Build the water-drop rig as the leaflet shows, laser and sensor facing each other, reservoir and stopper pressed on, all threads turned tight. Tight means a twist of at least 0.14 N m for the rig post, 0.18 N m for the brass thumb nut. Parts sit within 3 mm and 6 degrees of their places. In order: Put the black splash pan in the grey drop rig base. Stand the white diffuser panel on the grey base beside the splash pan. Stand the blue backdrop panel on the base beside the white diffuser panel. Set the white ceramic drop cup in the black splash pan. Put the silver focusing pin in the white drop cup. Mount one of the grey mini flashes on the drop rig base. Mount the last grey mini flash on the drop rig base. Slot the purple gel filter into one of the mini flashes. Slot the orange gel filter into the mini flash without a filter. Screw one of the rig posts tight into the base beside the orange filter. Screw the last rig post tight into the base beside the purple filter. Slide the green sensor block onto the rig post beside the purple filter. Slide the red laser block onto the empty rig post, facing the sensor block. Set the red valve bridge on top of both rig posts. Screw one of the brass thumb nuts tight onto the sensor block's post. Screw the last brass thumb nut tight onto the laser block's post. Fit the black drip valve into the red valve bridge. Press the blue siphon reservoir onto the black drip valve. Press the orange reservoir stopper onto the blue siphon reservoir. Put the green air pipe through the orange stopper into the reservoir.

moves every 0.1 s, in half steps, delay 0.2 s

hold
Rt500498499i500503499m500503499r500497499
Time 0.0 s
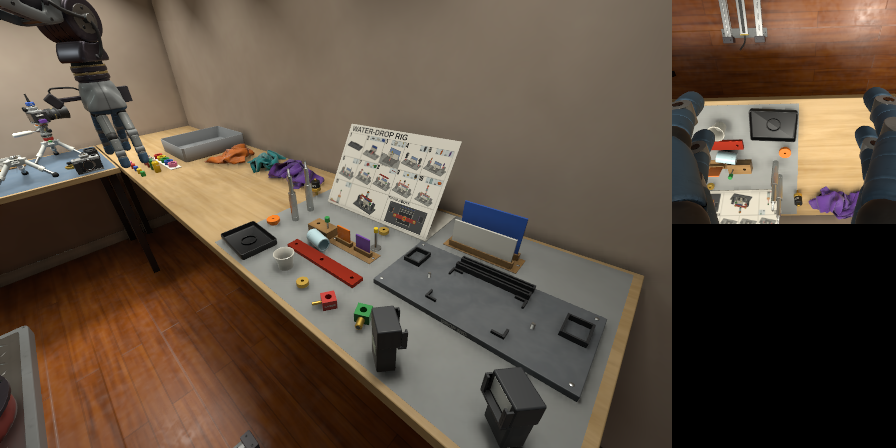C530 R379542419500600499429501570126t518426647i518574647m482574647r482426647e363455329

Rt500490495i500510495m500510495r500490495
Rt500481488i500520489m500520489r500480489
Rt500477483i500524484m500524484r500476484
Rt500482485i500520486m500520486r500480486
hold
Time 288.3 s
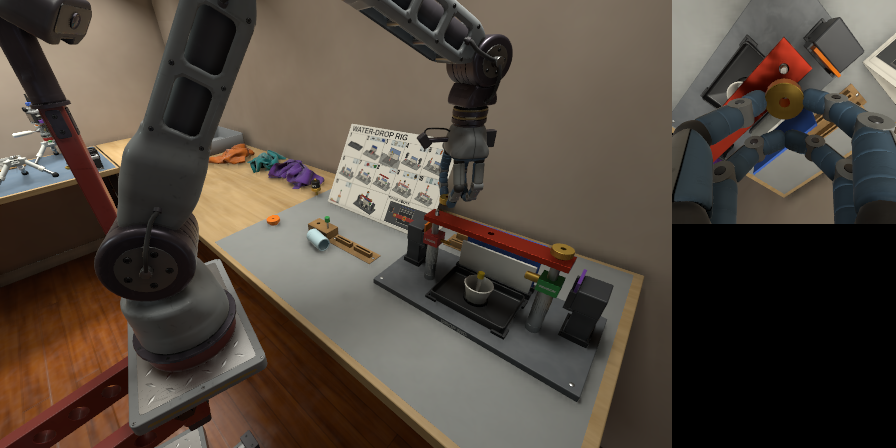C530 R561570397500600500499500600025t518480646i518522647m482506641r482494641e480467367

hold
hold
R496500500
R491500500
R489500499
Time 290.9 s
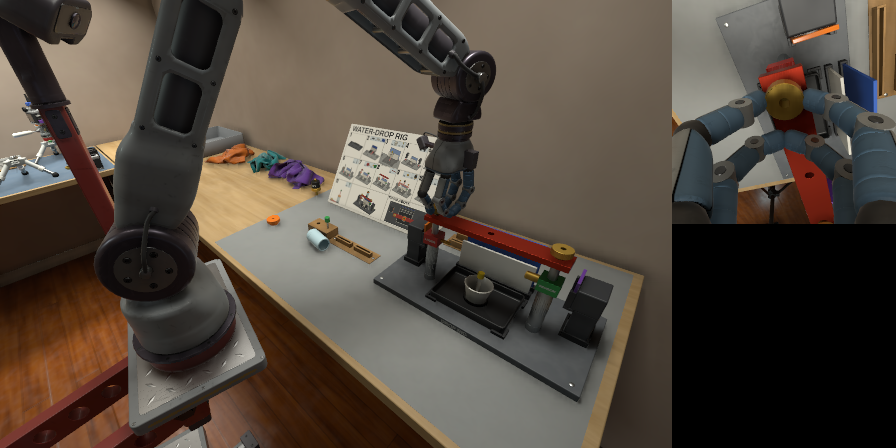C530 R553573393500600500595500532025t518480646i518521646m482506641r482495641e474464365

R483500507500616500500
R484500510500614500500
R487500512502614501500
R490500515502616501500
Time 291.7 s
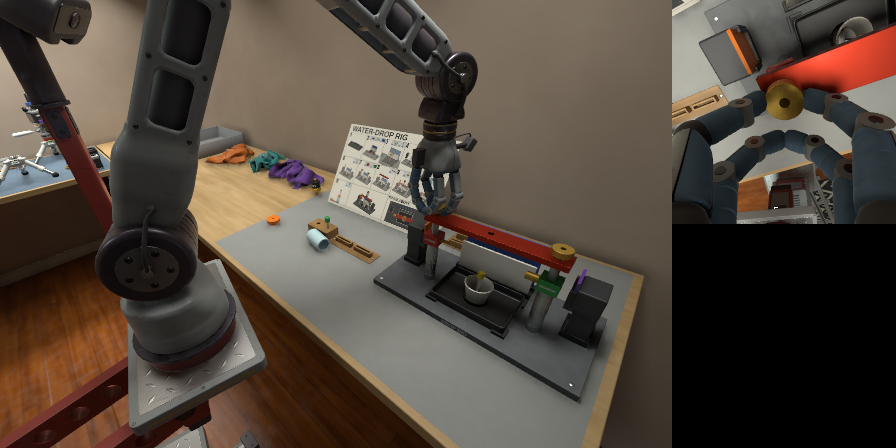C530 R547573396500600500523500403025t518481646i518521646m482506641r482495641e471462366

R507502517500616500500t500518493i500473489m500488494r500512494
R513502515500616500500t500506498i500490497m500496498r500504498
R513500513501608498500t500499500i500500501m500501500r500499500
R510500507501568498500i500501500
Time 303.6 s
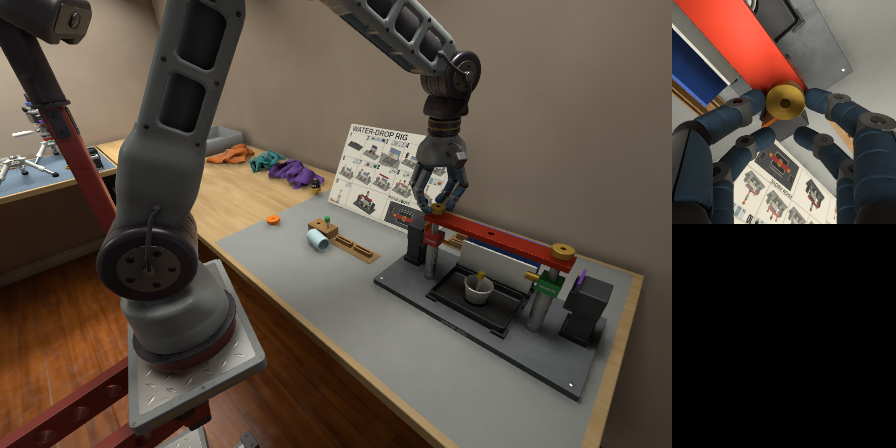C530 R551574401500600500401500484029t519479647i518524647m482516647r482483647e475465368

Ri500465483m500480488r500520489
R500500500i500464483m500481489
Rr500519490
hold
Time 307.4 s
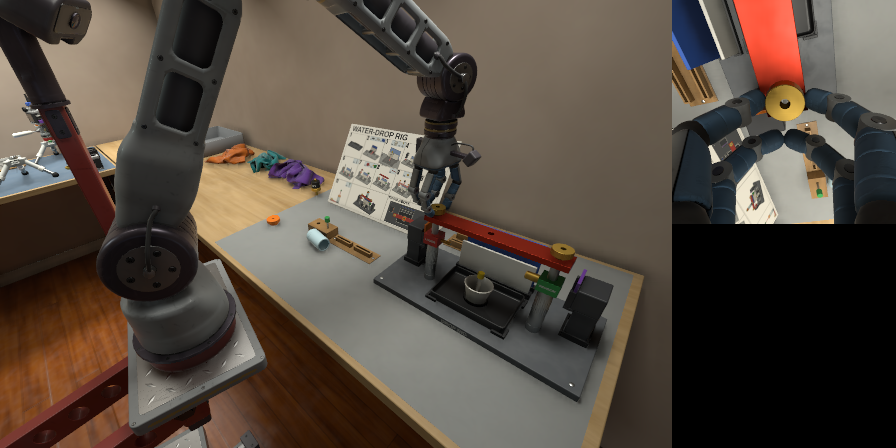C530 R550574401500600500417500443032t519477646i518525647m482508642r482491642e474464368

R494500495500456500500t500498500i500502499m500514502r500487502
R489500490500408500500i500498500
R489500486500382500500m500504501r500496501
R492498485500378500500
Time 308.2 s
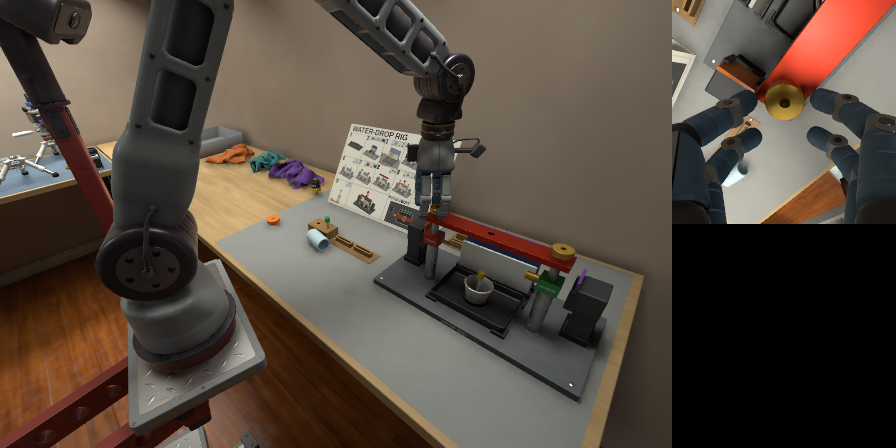C530 R547574397500600499513499401042t519471646i518529646m482528646r482471646e472462366

R512500486498378499500
R514500489498376499500
R518500491500376500500
R519500494500376500500
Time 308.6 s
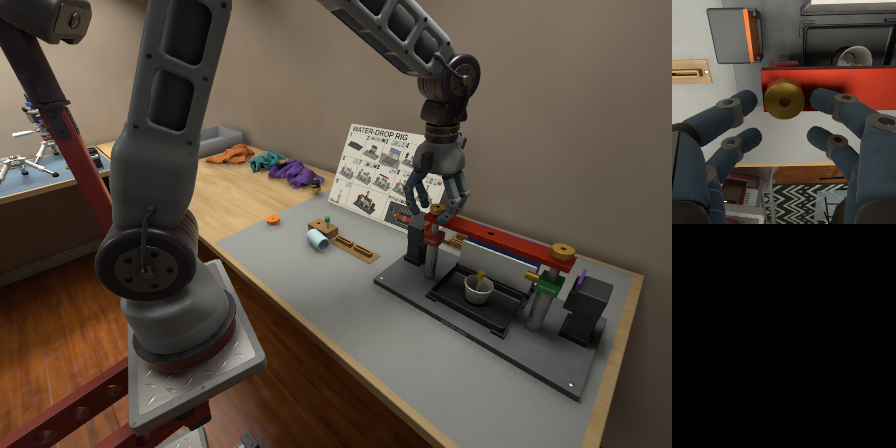C530 R549574393500600500585500447042t519471646i518529646m482529647r482471646e473463365

R518500500498376499500
R518500504498376499500
R516500508498376499500
R514500512498378499500
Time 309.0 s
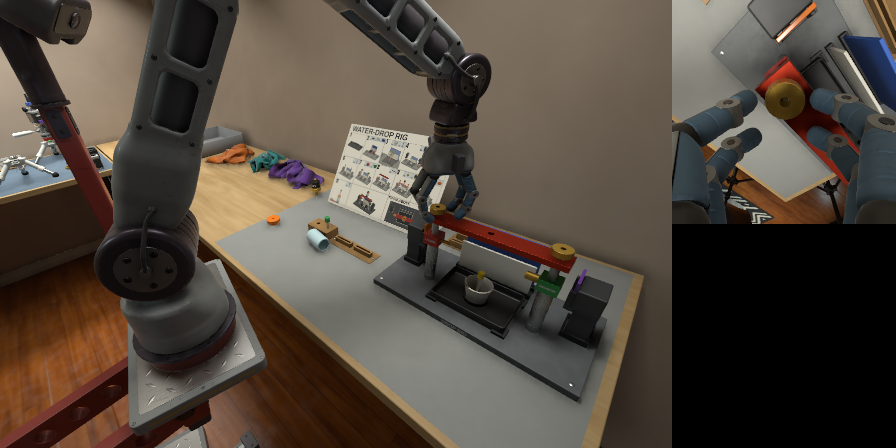C530 R553574393500600500594500534042t519471646i518529646m482529647r482471646e475464365

R513500515498378499500
R510500516500376500500
R504500518500376500500
R500500518498376499500
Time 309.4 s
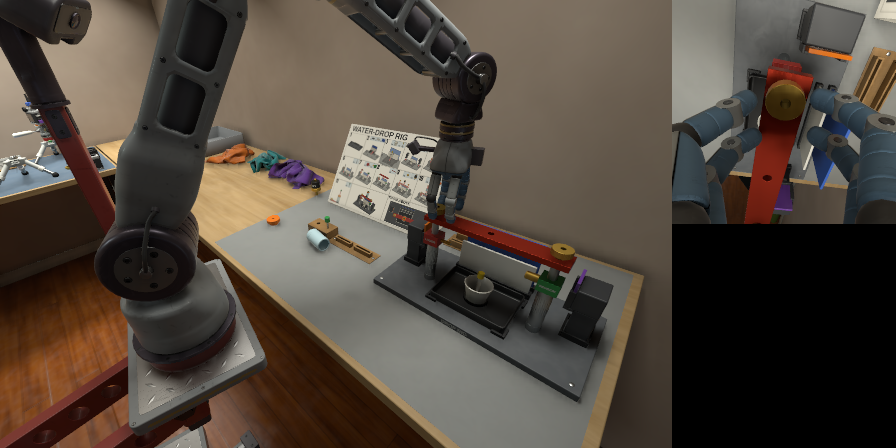C530 R556574395500600500533500594042t519471646i518529646m482529647r482471646e478466367

R496500518498376499500
R492500516498378499500
R488500514498378499500
R485500513498376499500t500501500i500499500m500499500r500501500
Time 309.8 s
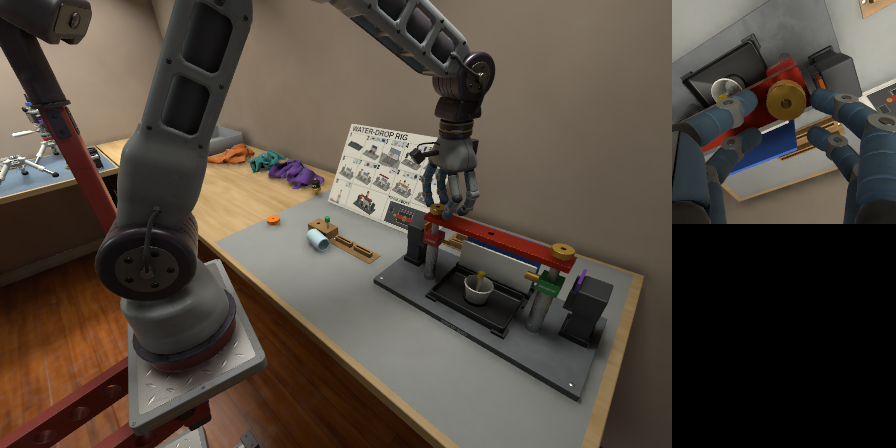C530 R556574399500600500447500585042t519471646i518529646m482529647r482471646e478466368

R484500510499376502500t500505500i500495500m500495500r500505500
R484500505499382502500t500508500i500492500m500492500r500508500
R487500503500418500500t500510500i500489500m500489500r500511500
R493500501501462498500t500511500i500489500m500489500r500511500
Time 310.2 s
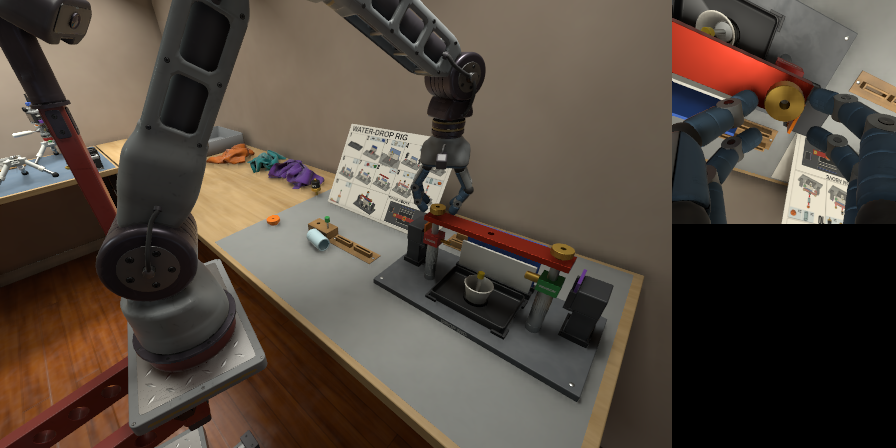C530 R553574401500600500401500512037t519474646i518527646m482526647r482474646e476465369

Rt500504499i500493498m500494498r500506498
R500500500500498500500t500512494i500481492m500485493r500515493
Rt500520490i500470485m500476487r500523487
Rt500521490i500469485m500478488r500522488
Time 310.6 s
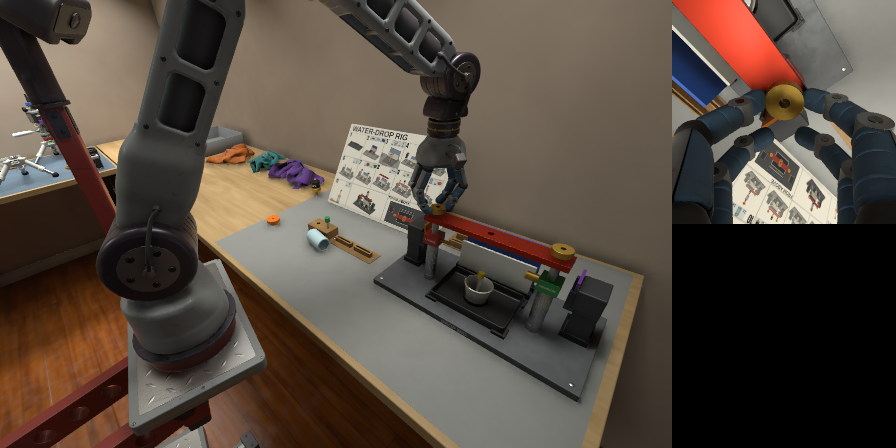C530 R551574401500600500401500485027t519479647i518522647m482515646r482485646e475465368

R503500499500506500500t500524490i500467485m500483492r500517492
R507500499500542500500
R514498498500586500500
R516500495500610500500i500467484
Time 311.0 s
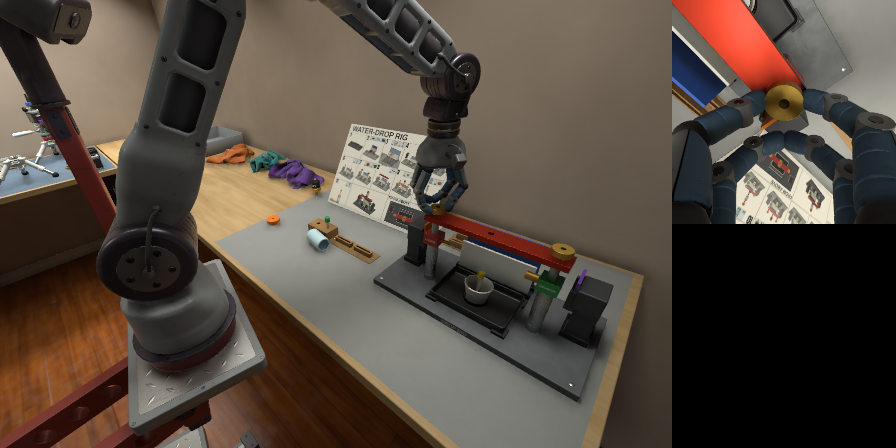C530 R552574401500600500401500489025t519480646i518521646m482505641r482495641e476465369

R516500490500614500500
R513500488502614501500
R512500486502616501500
R508500484500616500500
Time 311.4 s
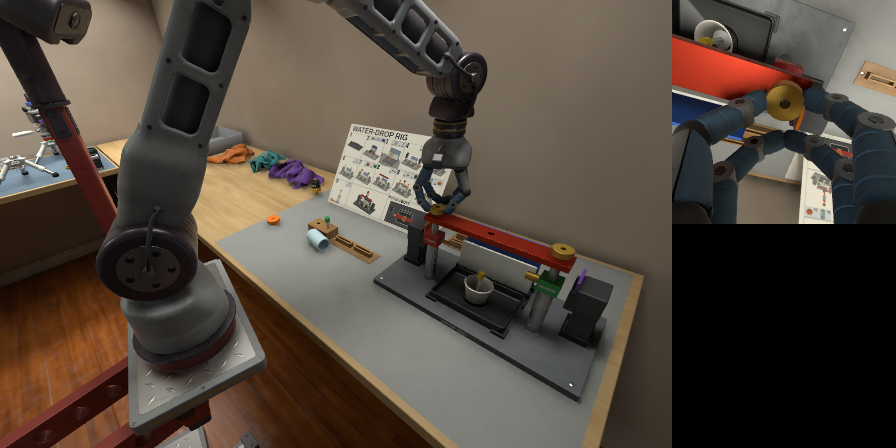C530 R555574400500600500421500562025t519481646i518522646m482505641r482495641e478466368

R504500482500616500500
R500500482500614500500
R496500480502614501500
R493500483502616501500
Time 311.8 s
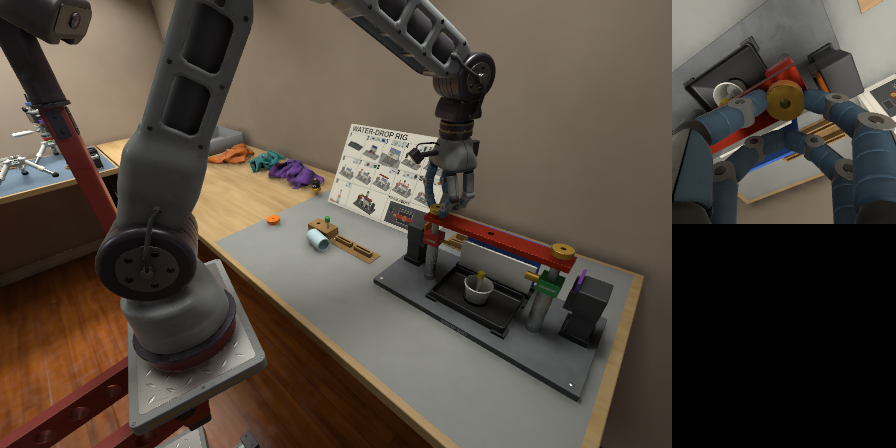C530 R556574397500600500493500600025t519481646i518522646m482505641r482495641e478466367

R490500484500616500500
R488500487500614500500
R485500490502614501500
R483500494502616501500
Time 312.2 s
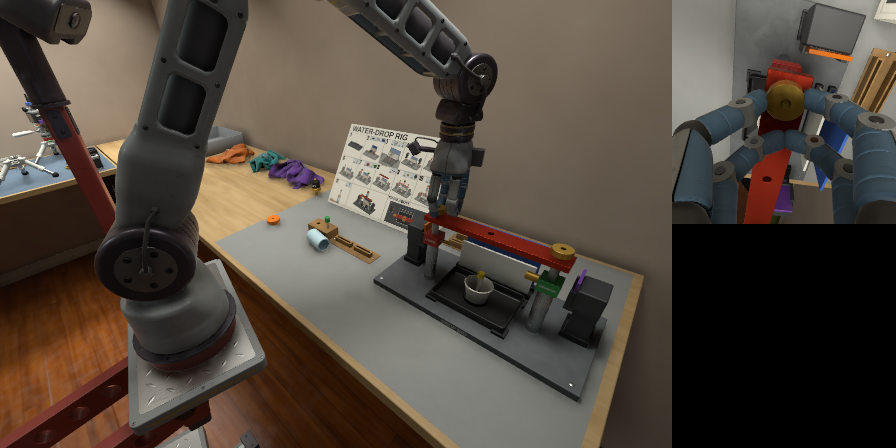C530 R555574394500600500569500572025t519481646i518522646m482505641r482495641e476465365

R482500496500616500500
R482500500500614500500
R482500504502614501500
R485500508502616501500
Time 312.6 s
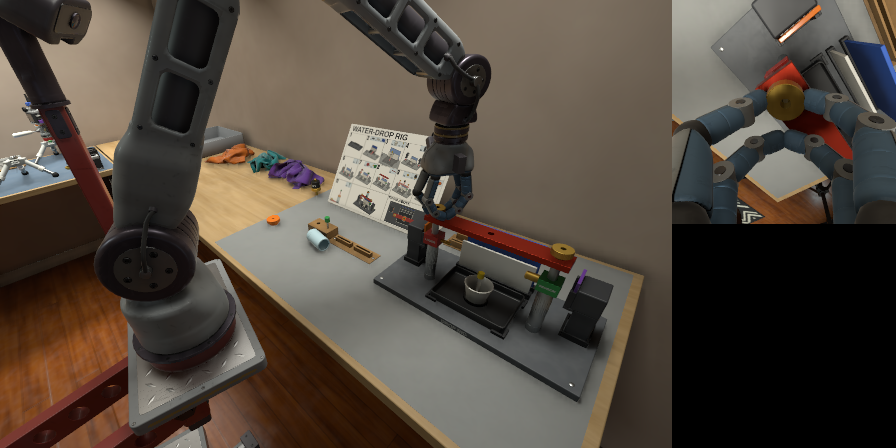C530 R551574393500600500600500497025t519481646i518522646m482505641r482495641e474463365

R486500511502616501500
R489500513500616500500
R493500514500616500500
R496500516502614501500
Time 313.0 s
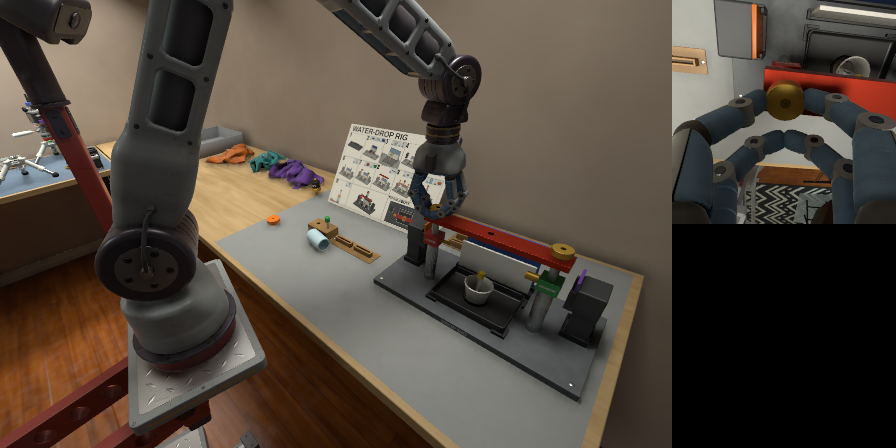C530 R548574394500600500565500424025t519481646i518522646m482505641r482495641e472463365

R498500517502614501500
R503500517500616500500
R505500516500616500500t499518492i500472488m500487493r500513493
R509500513502616501500t500507498i500489497m500495498r500505498
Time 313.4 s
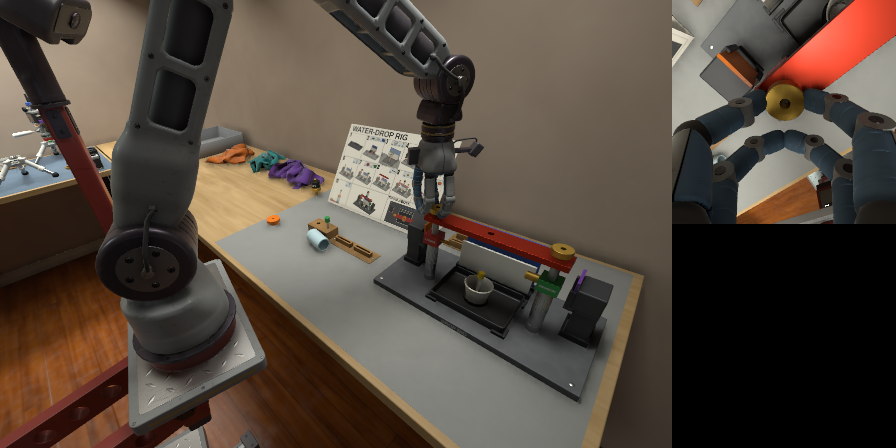C530 R547574398500600500488500401025t519481646i518522646m482505641r482495641e472463367

R512500513502610501500t501500500i500500501m500500501r500500501
R508500506500574500500t501500500i500501500m500501500r500499500
R504500502500530500500t500500499
R500500500500506500500t500500499i500500499m500501499r500499499
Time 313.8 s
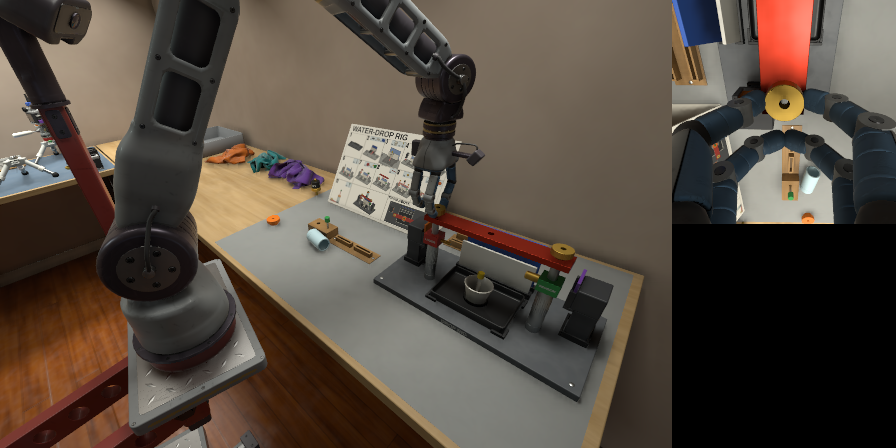C530 R549574401500600500421500439028t519479647i518523647m482506643r482493642e474464368

Rt500498500i500502500m500502500r500498500
Rt500494500i500506500m500510502r500490502
Rt500490500i500509500m500517504r500483504
Rt499493500i500506500m500517504r500483504
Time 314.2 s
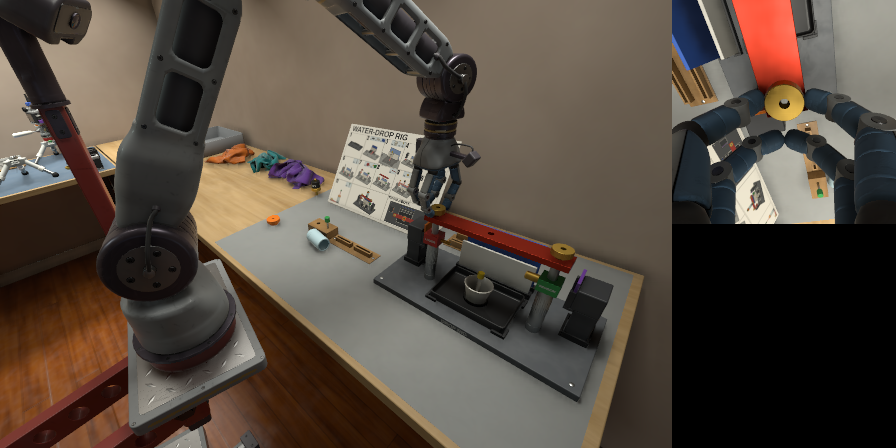C530 R549574401500600500417500444031t519477646i518524647m482508642r482492642e474464368

Rt499498500i500502500m500513503r500487503
R497500496500468500500i500499500
R491500491500422500500i500498500m500504501r500496501
R488500487500394500500
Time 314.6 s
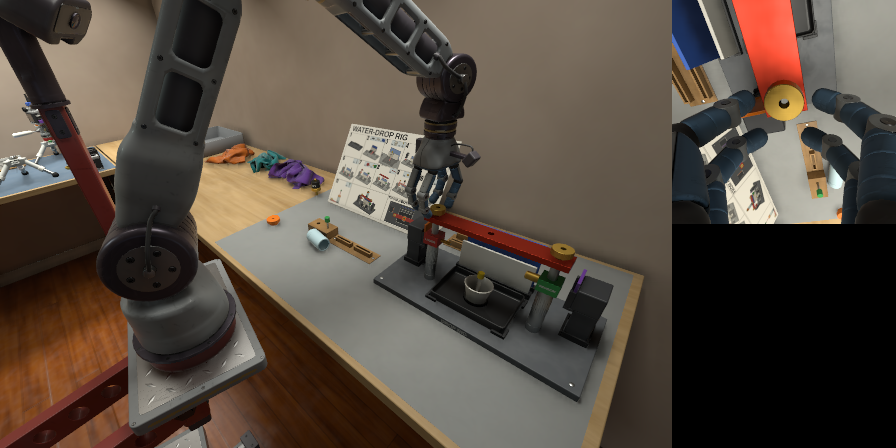C530 R549574401500600500418500442045t518470646i518531647m482526646r482474646e474464368

R491500487498386499500m500502500
R495500484498386499500r500499500
R497500483500386500500
R502500483500386500500
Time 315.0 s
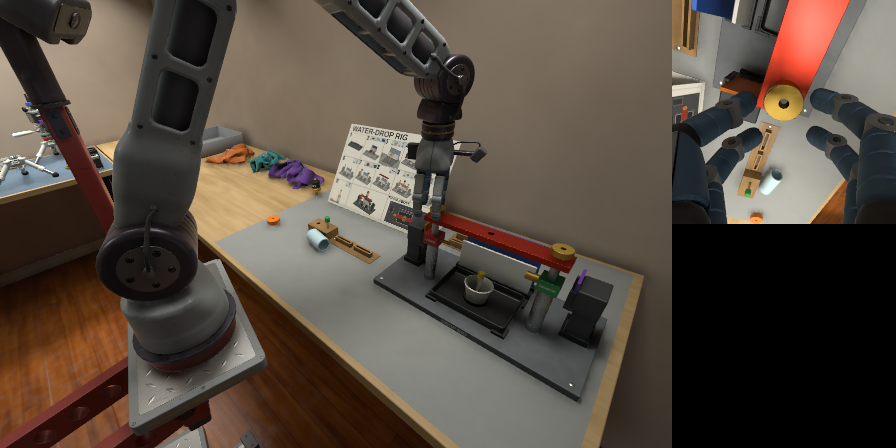C530 R547574398500600500480500402043t518471646i518529647m482528647r482472647e472463366

R506500483498386499500
R508500484498384499500
R511500487500384500500
R514500489500386500500
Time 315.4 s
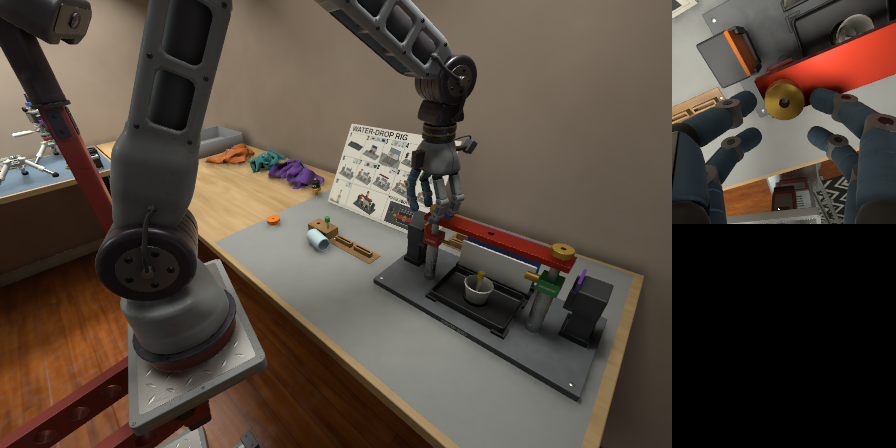C530 R548574394500600500558499419043t518471646i518529647m482529647r482471647e472463365

R515500492498386499500
R516500495498386499500
R518500500498386499500
R519500503500386500500
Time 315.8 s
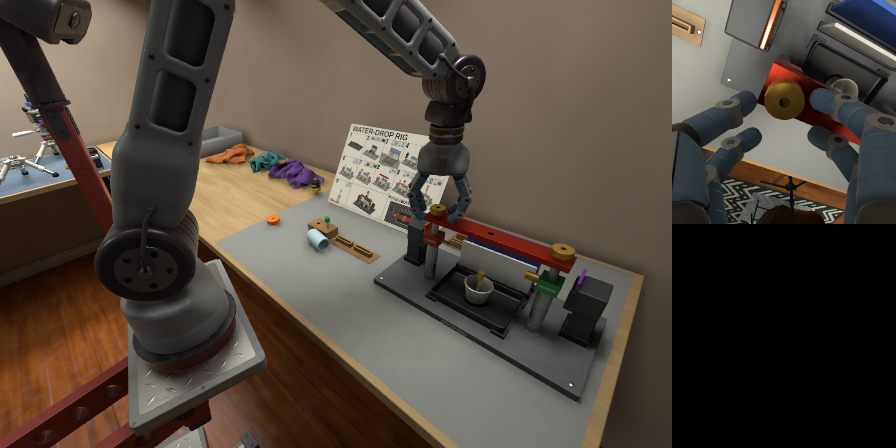C530 R551574393500600500599500489043t518471646i518529647m482529647r482471647e474463365

R515500505500384500500
R513500509498384499500
R512498513498386499500
R510500516498386499500
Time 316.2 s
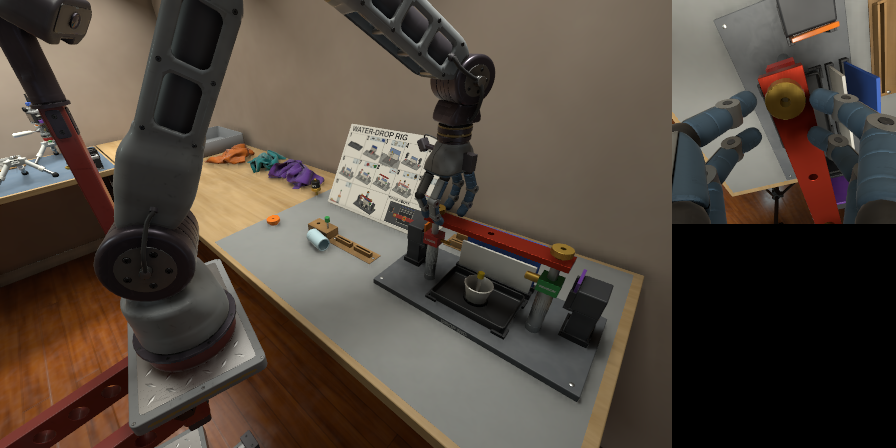C530 R554574393500600500575500566043t518471646i518529647m482529647r482471647e477465365

R507500517498386499500
R503500517498386499500
R498500517500386500500
R496500518499386502500
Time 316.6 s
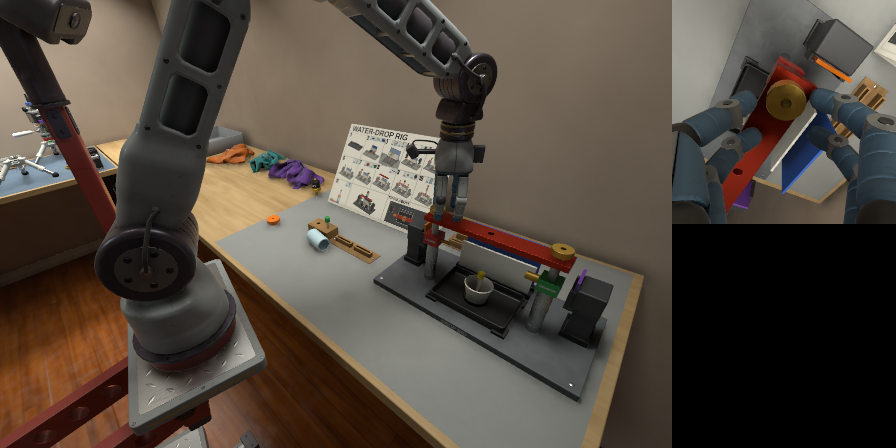C530 R556574396501600500502500600043t518471646i518529647m482529647r482471647e478466367

R492500516498386499500
R489500513498386499500
R486500511500386500500i500499500m500499500r500501500
R485502508500384500500t500504500i500495500m500496500r500505500
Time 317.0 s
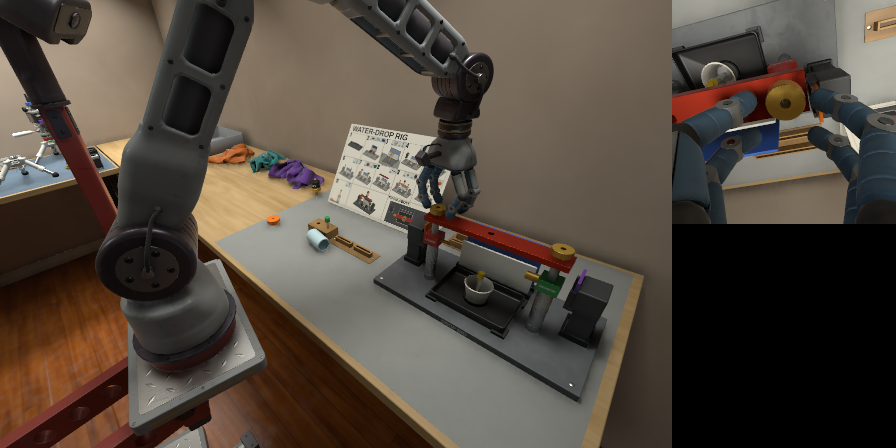C530 R555574400500600500428500569043t518471646i518529647m482529647r482471647e477466368

R484500505498386499500t500507500i500492500m500492500r500508500
R487500503498416499500t500510500i500489500m500489500r500511500
R493500501500458500500t500511500i500489500m500488500r500511500
R498500499500486500500t500505500i500500499m500495500r500506500
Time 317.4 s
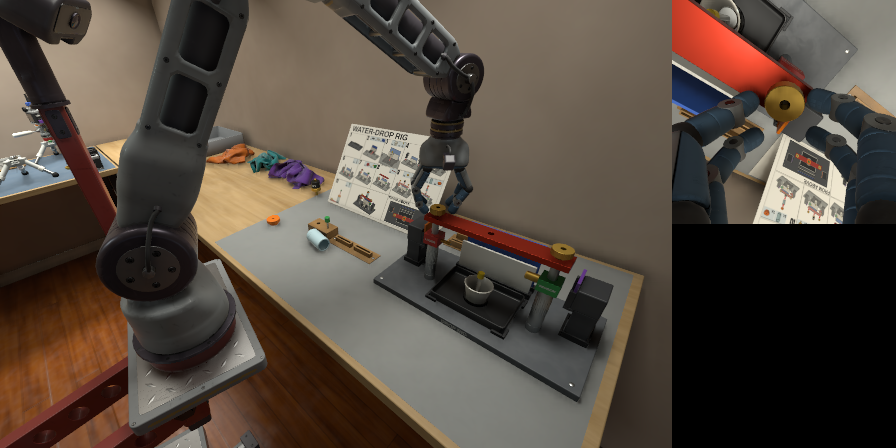C530 R552574401500600500400500496033t518475646i518524647m482524647r482476647e475465369

Rt500499500i500501499m500495500r500505500
Rt500510496i500483494m500488495r500512495
R500500500t500522490i500464484m500471485r500528485
R500500500500502500500t500533482i500452471m500461472r500539472
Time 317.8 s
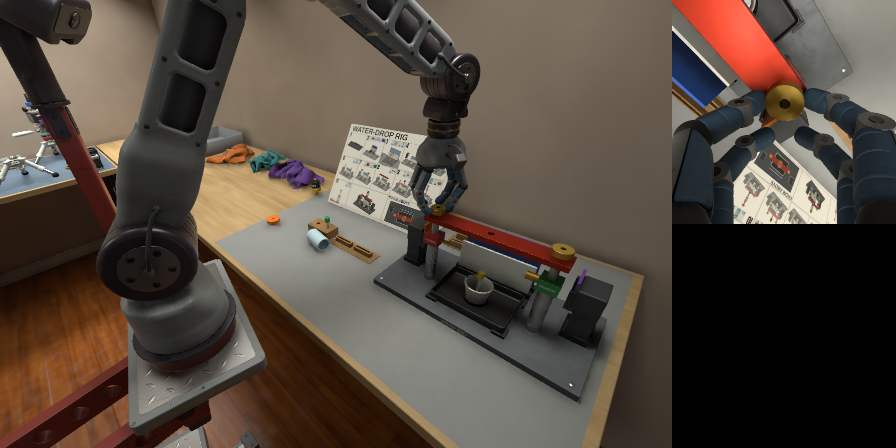C530 R551574401500600500401500485029t518479647i518524647m482516647r482485647e475465369

R507498499500536500500t500533482i500453471m500469477r500531477
R514498498502584501500t501534482i500453471m500470479r500531479
R518498496502614501500
R518498491500622500500r500530479
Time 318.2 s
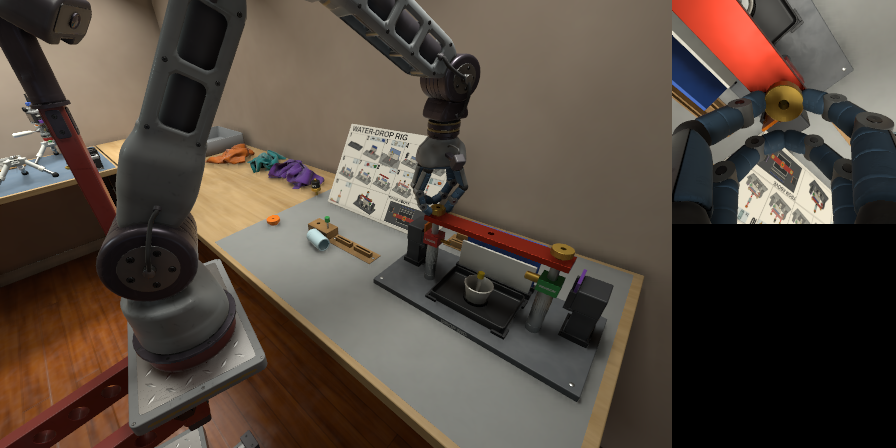C530 R552575401500600500400500502024t518481646i518521646m482505641r482495641e476465369

R515498487500624500500t500533482
R511498483500624500500
R507498481500624500500
R504498479500624500500
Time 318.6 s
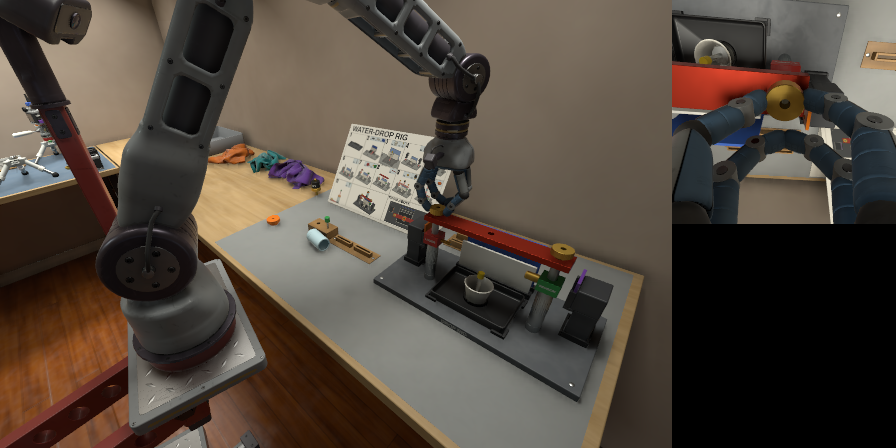C530 R555575399500600500438500579024t519481646i518521647m482505641r482496642e478466368

R499498479500622500500
R496498480502622501500
R491500482502624501500
R488500483500624500500
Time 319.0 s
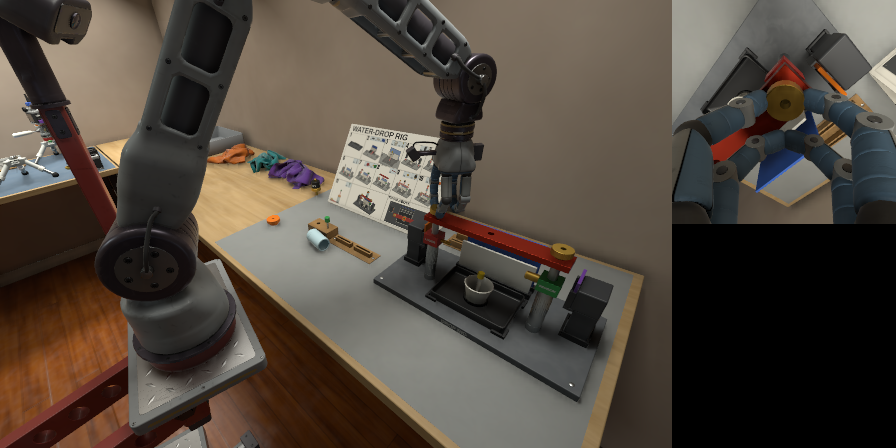C530 R556575396500600500522500597024t519481646i518521647m482505641r482496642e478466366

R484498487500622500500
R482498491502622501500
R480500495502624501500
R480500499502624501500
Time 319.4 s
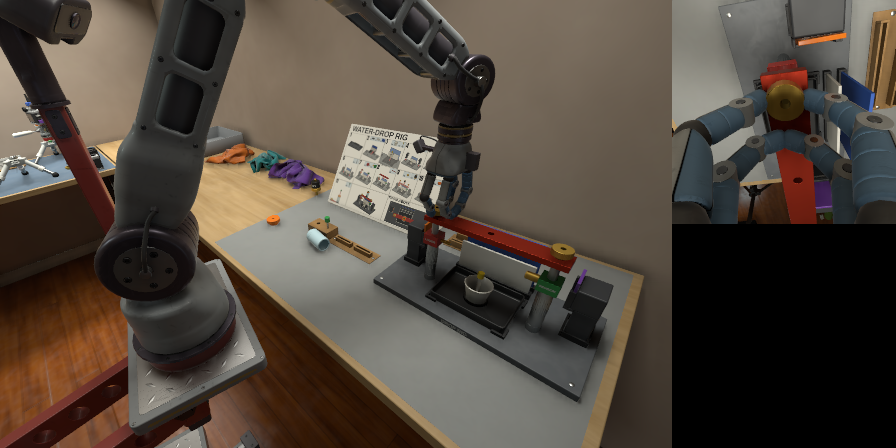C530 R553575393501600500590500544024t519481646i518521647m482505641r482496642e475464365

R482498504502624501500
R483498507502624501500
R486498511502624501500
R488498514502624501500
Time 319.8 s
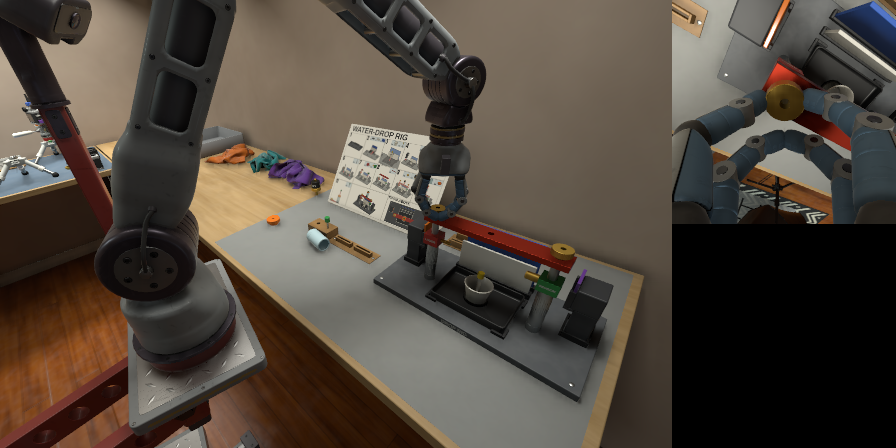C530 R550575393500600500590500457024t519481646i518521647m482505641r482496642e473463365

R492498516502624501500
R496498518500622500500
R498498513500588500500
R499498506500542500500
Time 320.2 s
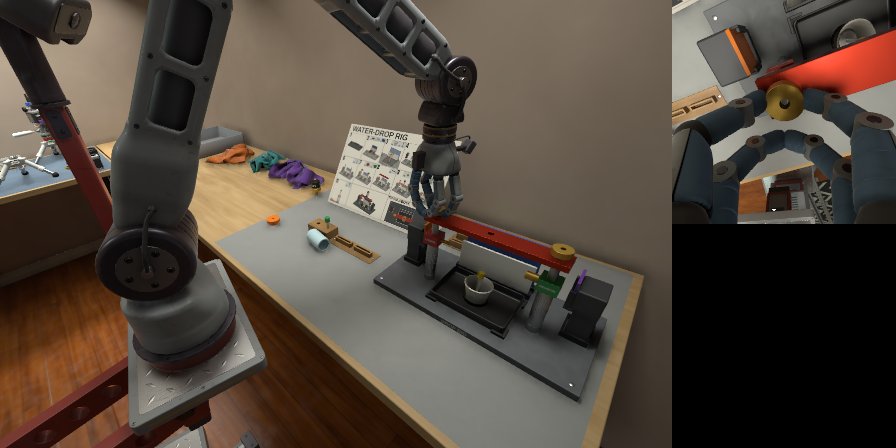C530 R547575396500600500523500403024t518481646i518521647m482505641r482496642e472463366

hold
hold
R498498499t501530485i501456475m500472482r500528482
Rt501514495i500478492m500486493r500514493
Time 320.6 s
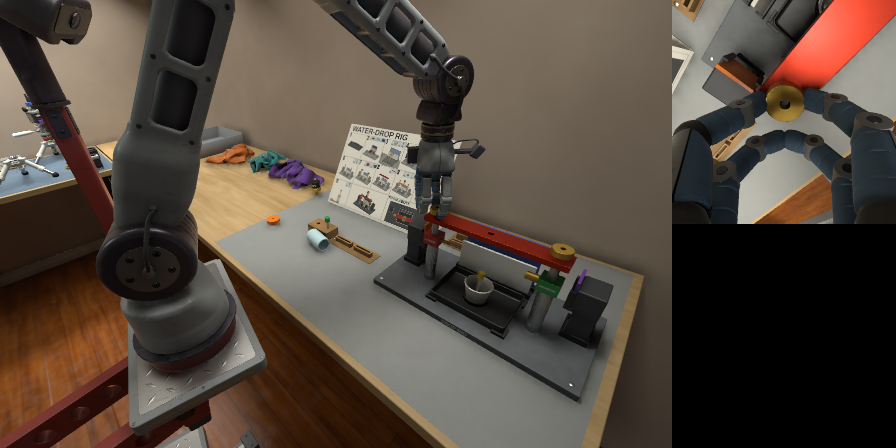C530 R547575398500600499495499400024t517481646i518521647m482505641r482496642e472463366

R498496499t500499500i500499500m500499500r500501500
Ri500501500m500500499r500499500
Rm500500499
Rt500501499i500500499m500500499r500500499
R500500500t500499500i500501500m500501500r500499500
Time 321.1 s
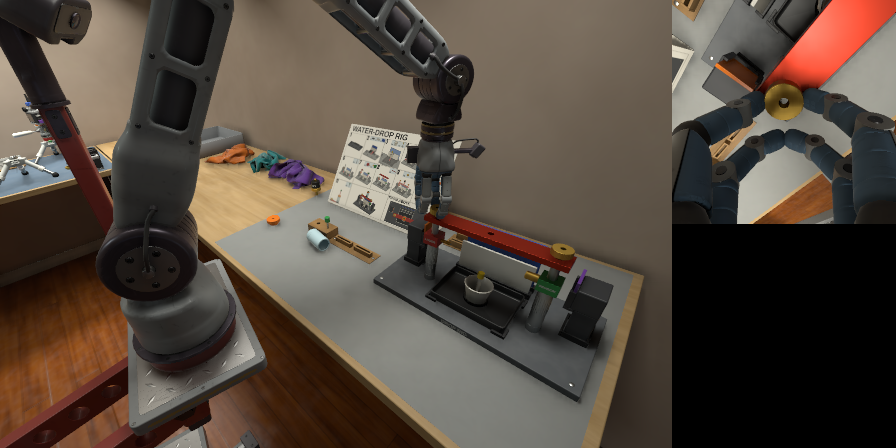C530 R547574397500600499495499400029t517478647i518523647m482507642r482493643e472463366

Rt500495500i500505500m500507501r500493501
Rt501490500i500509500m500517503r500483503
Rt501490499m500519503r500481503
Rt501495500i500504499m500516503r500484503
Rt501500500i500500499r500490502
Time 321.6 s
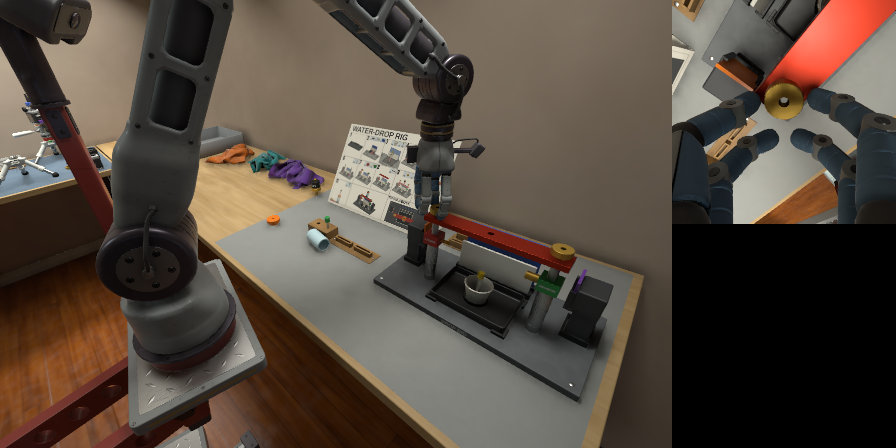C530 R547574397500600500495500400045t518470646i518530647m482520645r482480645e472463366

Rm500505501
Rt500502500i500499500
hold
Rr500499500
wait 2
R500470500
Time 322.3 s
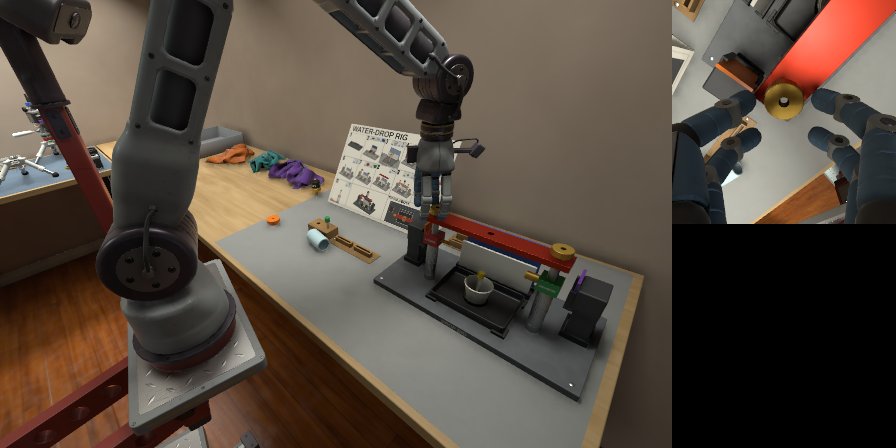C530 R547574397500600500495500400044t518470646i518530646m482529646r482470647e472463366

R495446506t500498500i500501500m500502500r500498500
R473452540
R453480581
R438504606502498501500
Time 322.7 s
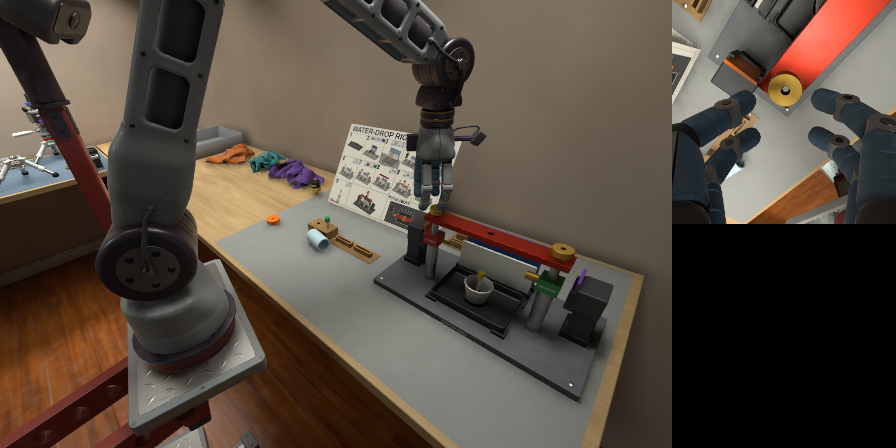C530 R545567401501600500494500400046t518469646i518531646m482531646r482469647e468461366

R433520612502498501500
R431528615
R431530615500498500500
R432528614
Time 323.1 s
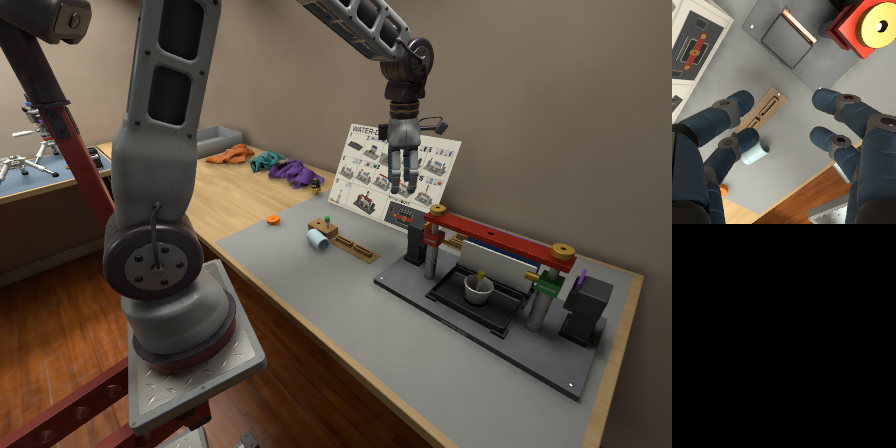C530 R532569424501600500496500400047t518468646i518531646m482531646r482468647e464461374

R432528614502498501500
R431528615
R431528615
R432528614502498501500
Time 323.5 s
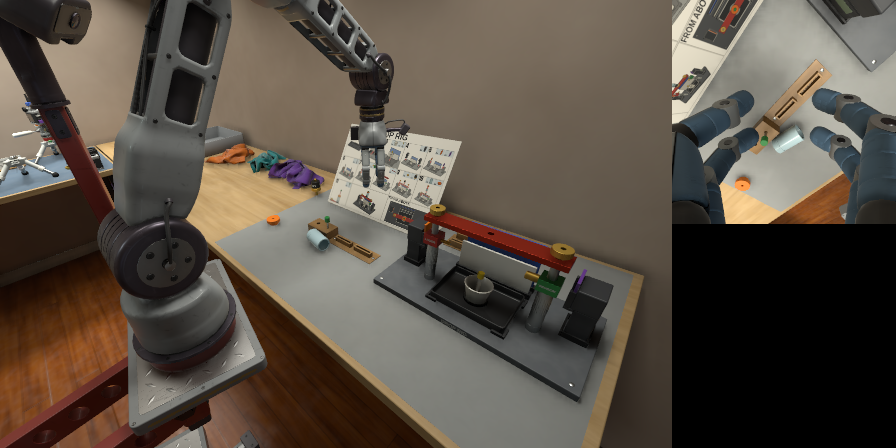C530 R517575448501600499497499400047t518468646i518531646m482531646r482468647e462465387

R430528613
R430528613
R431528615
R432528614502498501500
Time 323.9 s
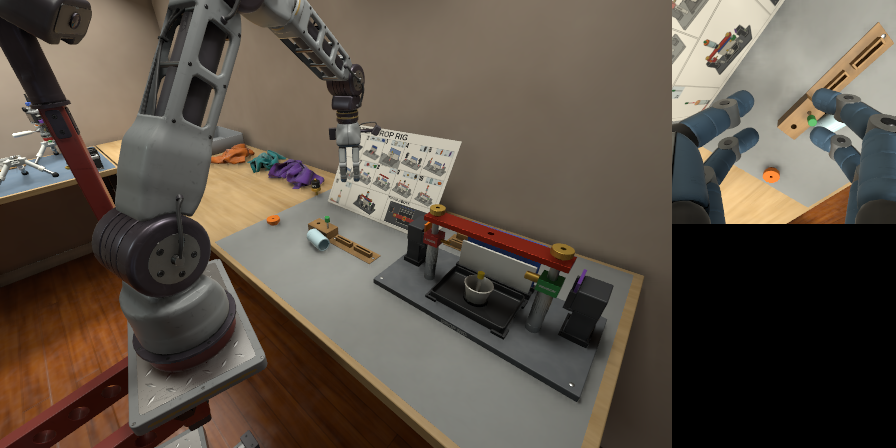C530 R503581472501600499498499400047t518468646i518531646m482531646r482468647e460471401

R432528614
R432528614
R431528615502498501500
R432528614
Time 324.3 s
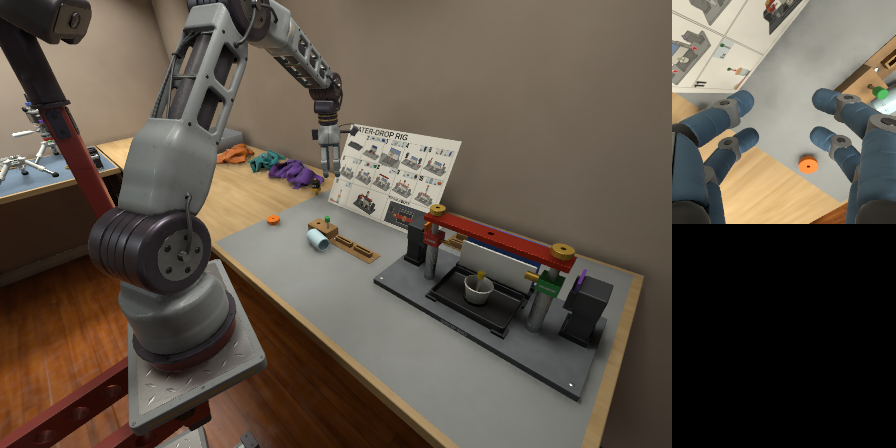C530 R488587496501600500499500400047t518468646i518531646m482531646r482468647e456482417

R432528614
R433530612500498500500
R436536605
R457544572
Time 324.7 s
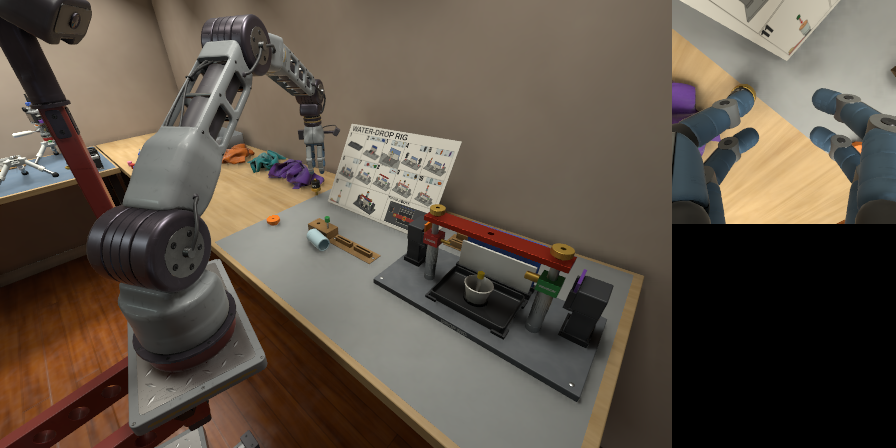C530 R474593520501600499500499400047t518468646i518531646m482531646r482468647e451499434

R479546537502500501500
R494528513
R498512504
hold
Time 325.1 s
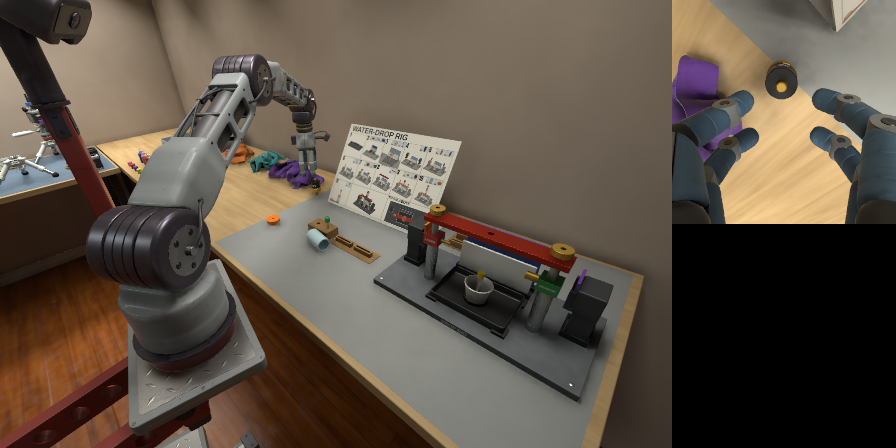C530 R468602530500600499500499400047t518468646i518531646m482531646r482468647e448511442

hold
hold
R502520501
R504540500
R504550500
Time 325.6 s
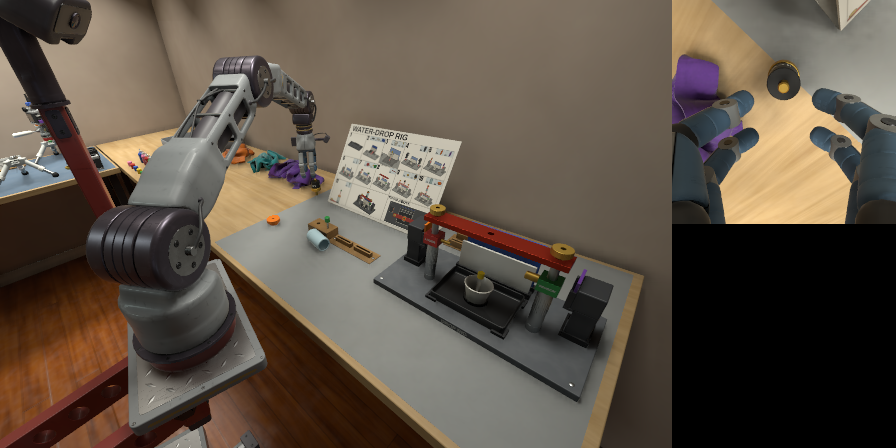C530 R468603530500600500500500400047t518468646i518531646m482531646r482468647e449512442

R502542501t500501500i500499500m500499500r500502500
R500530500t500505500i500495500m500495500r500505500
R500516500t500508500i500492500m500492500r500509500
Rt500511500i500489500m500489500r500511500
